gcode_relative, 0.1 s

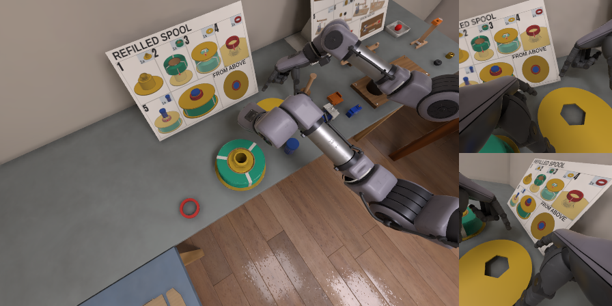R 653 -48 63, -14 33 -93, 93 36 -1, 70, tips 15 -11 123, 26 105 125, 5 43 75, -11 40 66, -27 38 60. L 636 105 62, -6 -35 -93, -99 15 1, 68, tips 15 10 123, 26 -103 125, 5 -43 74, -11 -40 66, -27 -38 60. Base. Camera 475 451 646, 26 -30 -92, -78 -63 -1

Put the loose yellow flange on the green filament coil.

T1 G91 G1 X0.0 Y0.3 Z-12.6 A0.0 B0.0 C0.0 S71.0
T2 G91 G1 X0.3 Y-0.1 Z-13.5 A0.0 B0.0 C0.0 S71.5
